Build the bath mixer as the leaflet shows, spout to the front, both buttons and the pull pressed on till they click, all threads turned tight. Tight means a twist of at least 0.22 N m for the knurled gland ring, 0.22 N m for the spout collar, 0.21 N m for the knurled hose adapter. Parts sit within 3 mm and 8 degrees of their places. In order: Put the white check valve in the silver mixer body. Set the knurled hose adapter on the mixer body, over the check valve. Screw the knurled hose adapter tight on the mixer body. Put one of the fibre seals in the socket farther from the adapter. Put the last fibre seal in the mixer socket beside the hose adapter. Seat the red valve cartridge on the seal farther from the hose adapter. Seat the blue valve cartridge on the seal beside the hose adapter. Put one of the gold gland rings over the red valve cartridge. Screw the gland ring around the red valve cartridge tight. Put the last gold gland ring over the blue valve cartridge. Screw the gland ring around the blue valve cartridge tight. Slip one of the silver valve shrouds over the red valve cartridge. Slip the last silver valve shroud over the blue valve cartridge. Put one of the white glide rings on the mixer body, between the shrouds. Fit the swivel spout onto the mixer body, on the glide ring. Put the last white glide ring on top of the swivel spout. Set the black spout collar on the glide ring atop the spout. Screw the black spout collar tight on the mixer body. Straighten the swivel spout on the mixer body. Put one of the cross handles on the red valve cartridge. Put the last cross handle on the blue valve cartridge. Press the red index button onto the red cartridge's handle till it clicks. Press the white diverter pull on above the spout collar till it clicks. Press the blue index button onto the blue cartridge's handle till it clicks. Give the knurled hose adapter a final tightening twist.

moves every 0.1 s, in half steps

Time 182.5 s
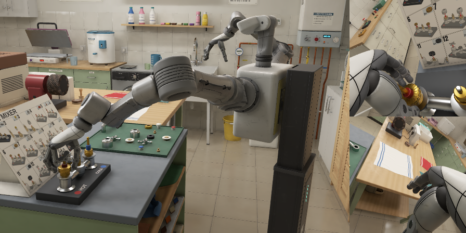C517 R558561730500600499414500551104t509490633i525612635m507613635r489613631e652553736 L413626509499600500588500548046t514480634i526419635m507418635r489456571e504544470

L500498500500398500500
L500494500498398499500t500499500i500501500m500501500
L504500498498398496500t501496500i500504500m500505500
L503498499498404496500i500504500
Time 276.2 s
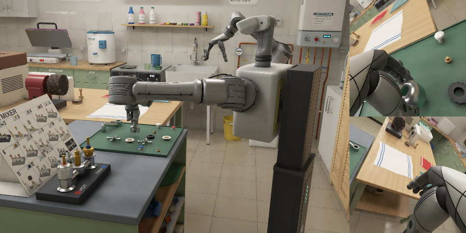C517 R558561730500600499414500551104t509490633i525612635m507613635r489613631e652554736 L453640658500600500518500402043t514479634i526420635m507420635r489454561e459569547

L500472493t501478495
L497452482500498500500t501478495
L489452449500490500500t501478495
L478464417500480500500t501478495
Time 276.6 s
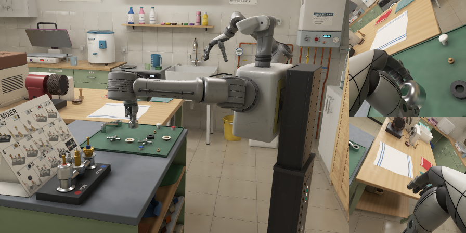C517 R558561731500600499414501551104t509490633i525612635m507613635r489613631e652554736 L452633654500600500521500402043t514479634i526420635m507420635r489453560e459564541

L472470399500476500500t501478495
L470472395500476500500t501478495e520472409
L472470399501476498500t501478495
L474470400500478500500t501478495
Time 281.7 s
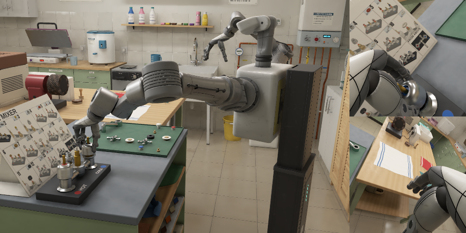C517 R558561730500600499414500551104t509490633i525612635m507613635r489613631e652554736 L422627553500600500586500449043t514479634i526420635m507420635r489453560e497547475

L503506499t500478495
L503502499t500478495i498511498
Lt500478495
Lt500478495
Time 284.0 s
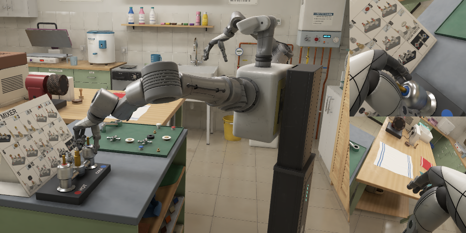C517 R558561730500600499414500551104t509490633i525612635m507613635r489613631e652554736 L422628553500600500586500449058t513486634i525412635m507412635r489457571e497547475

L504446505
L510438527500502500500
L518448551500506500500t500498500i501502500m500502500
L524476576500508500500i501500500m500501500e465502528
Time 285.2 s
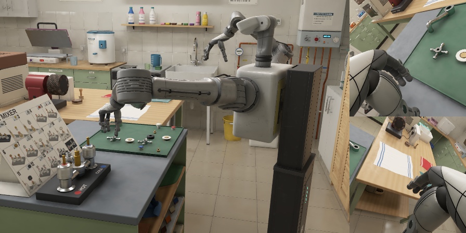C517 R558561730500600499414500551104t509490633i525612635m507613635r489613631e652554736 L436625598500600500576500435051t513483634i526415635m507415635r489457572e474556498

L531524596502512501500
L534524595502512501500e457530584
L532524594502512501500
L531524596502512501500
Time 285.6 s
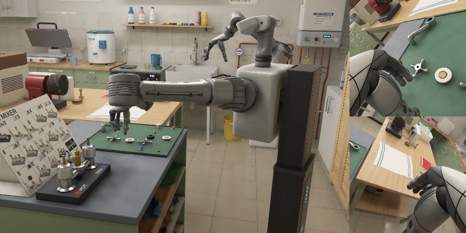C517 R558561730500600499414500551104t509490633i525612635m507613635r489613631e652554736 L442631619500600500570500429051t513483634i526415635m507415635r489457572e465562515

L531524591500510500500
L525522574500508500500
L517518553502506501500
L511510525
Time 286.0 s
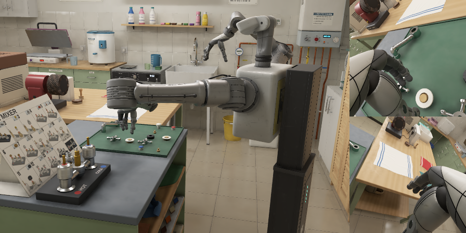C517 R558561730500600499414501551104t509490633i525612635m507613635r489613631e652554736 L448636638500600500565500424051t513483634i526415635m507415635r489457572e460569530

Le498500511
hold
L499498497
L499502497
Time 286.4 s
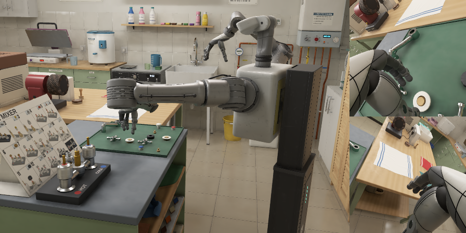C517 R558561730500600499414500551104t509490633i525612635m507613635r489613631e652554736 L449637639499600500565501424051t513483634i526415635m507415635r489457572e460569531

L499520497501502498500
L500538496
L500546496
L500542496
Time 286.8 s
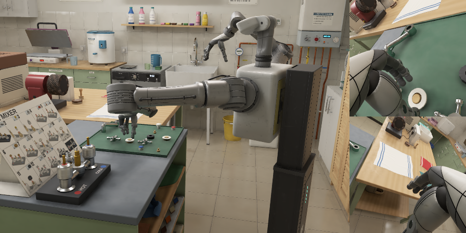C517 R558561730500600499414500551104t509490633i525612635m507613635r489613631e652554736 L449644639500600500564500423051t513483634i526415635m507415635r489457572e460573531

L502532497
L502522497
hold
L499502497
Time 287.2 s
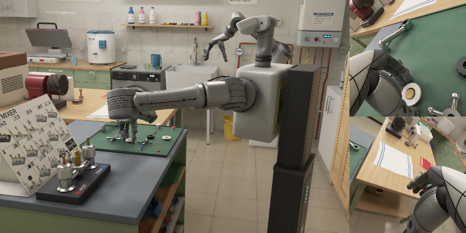C517 R558561730500600499414500551104t509490633i525612635m507613635r489613631e652554736 L449649639500600501564500423051t513483634i526415635m507415635r489457572e460577531

hold
Lt500497500i500503500m500503500
Lt501496500i500505500m500505500
Lt501496500i500505500m500505500
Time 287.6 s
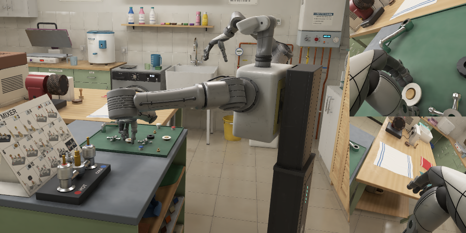C517 R558561730500600499414500551104t509490633i525612635m507613635r489613631e652554736 L449649639500600501564500423046t513481634i526418635m507418635r489457572e460578531

Lt501496500i500505500m500505500
Li500505500m500505500
Lt500497500i500505500m500505500
Lt500501500i500502500m500505500
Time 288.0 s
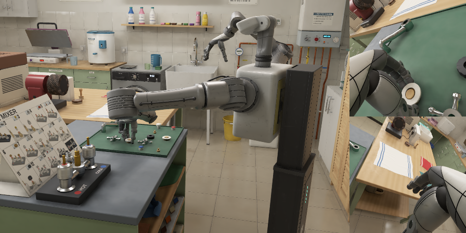C517 R558561730500600499414500551104t509490633i525612635m507613635r489613631e652554736 L449649639500600501564501423038t514478634i526424636m507424635r489457572e460578531

Lt500498500m500501500r500500499
Lt501493499i499502499m500501499r500500498
Lt501488498i499504499m500502499r500500497
L501490498t501492499r500500497
L501476498t500493499i500505499m500504499r500500497
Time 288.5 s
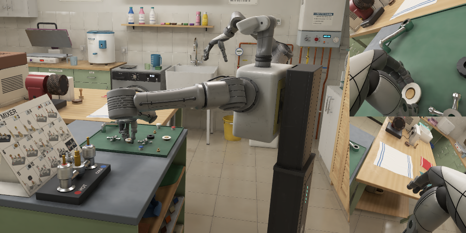C517 R558561730500600499414500551104t509490633i525612635m507613635r489613631e652554736 L449649639500600501564500423036t514477634i525424635m507424635r489456569e460577531

L501468498t500493499r500500497
L501466498t500492499r500500497e498470503
L502474497t500492499r500500497e499478502
hold
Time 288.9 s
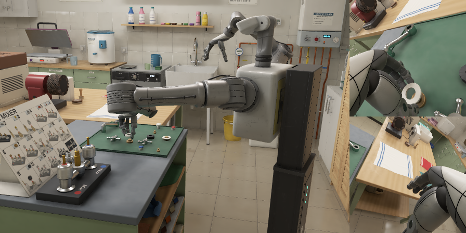C517 R558561730500600499414500551104t509490633i525612635m507613635r489613631e652554736 L449643639500600501564501423036t514477634i526424635m507425635r489456565e460572531

Lt500492499r500499497
hold
L501498498
L501482498t500492499r500499499
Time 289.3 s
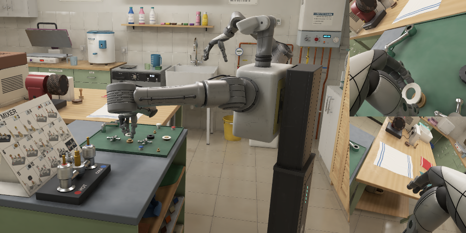C517 R558561730500600499414501551104t509490633i525612635m507613635r489613631e652554736 L449642639500600501564500423036t514477634i526424635m507425635r489455562e460572531

L500454496
L496432479498498499500
L489420456500492500500t500492498r500499499
L483430431501488498500t500492498e519446441
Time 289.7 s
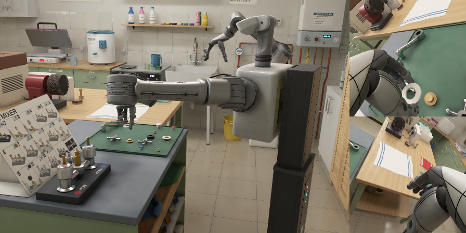C517 R558561730500600499414501551104t509490633i525612635m507613635r489613631e652554736 L447628633500600501567501426036t514477634i526424635m507425635r489454561e461564526

L476452408501484498500t500490498i499505499m500504499e527454428
L472468396500482500500t500489498i499506499m500505498
L471476394498480499500t500489498
L473476395498480499500t500489498
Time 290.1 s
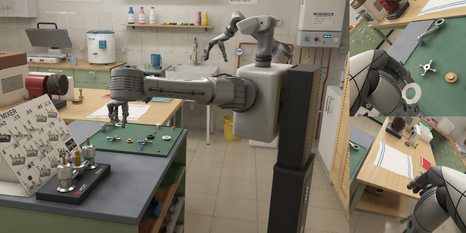C517 R558561730500600499414500551104t509490633i525612635m507613635r489613631e652554736 L441621611501600501576500436035t514477634i526425635m507425635r489454561e469556508

L472474396498480499500t500489498
L472474396498480499500t500489498
L473476395500482500500t500489498
L473478395500482500500t500489498
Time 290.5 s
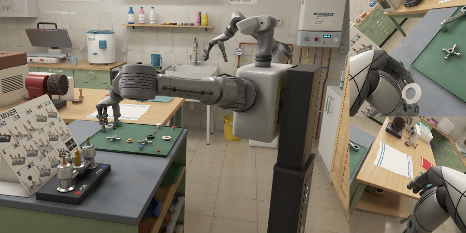C517 R558561730500600499414500551104t509490633i525612635m507613635r489613631e652554736 L435616589501600501585500447035t514477634i526425635m507425635r489454561e480551491

L472476396498480499500t500489498m500504499
L472474396498480499500t500489498
L473474395499482502500t500489498
L474476396499482502500t500489498
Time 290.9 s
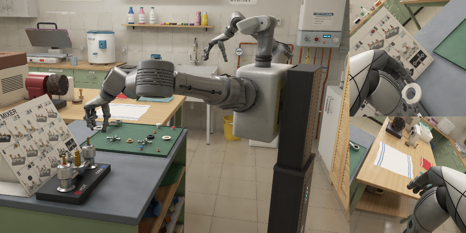C517 R558561730500600499414500551104t509490633i525612635m507613635r489613631e652554736 L428611567500600501591500460036t514477634i526425635m507425635r489454561e493546479

L472476396498480499500t500489498
L472476396498480499500t500489498
L473476397500480500500t500489498
L473478397500480500500t500489498
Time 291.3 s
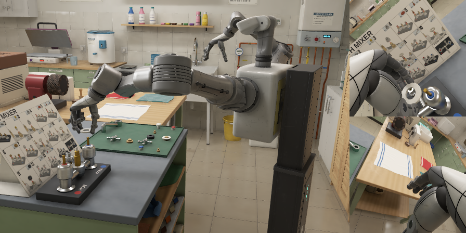C517 R558561730500600499414500551104t509490633i525612635m507613635r489613631e652554736 L422606544501600501596500474036t514477634i526425635m507425635r489454561e504542471

L474482400497482501500t500489498
L479502422497486501500t500489498
L489532456t500489498
L498546485500496500500t500489498
